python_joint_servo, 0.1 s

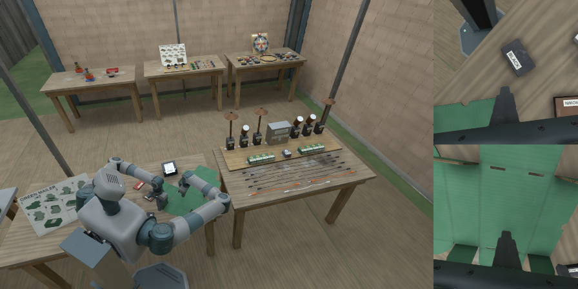R joints 69 20 -90 94 74 -68 -17, 578 31 51, 0 28 -96, -100 -1 0, 0. L joints 66 35 -95 122 73 -85 89, 403 124 44, -17 0 -99, -1 100 0, 0. Torso joints 783. Base. Camera -248 -691 1474, 68 35 -65, 45 -89 -1
right.servo_j([1.199, 0.348, -1.571, 1.632, 1.289, -1.195, -0.293])
right.gripper.move(0.000)
left.servo_j([1.153, 0.604, -1.658, 2.123, 1.273, -1.491, 1.546])
left.gripper.move(0.000)
torso.move(0.783)
base.move(0.000, 0.000, 0.000)

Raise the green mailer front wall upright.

right.servo_j([1.194, 0.346, -1.573, 1.628, 1.286, -1.191, -0.295])
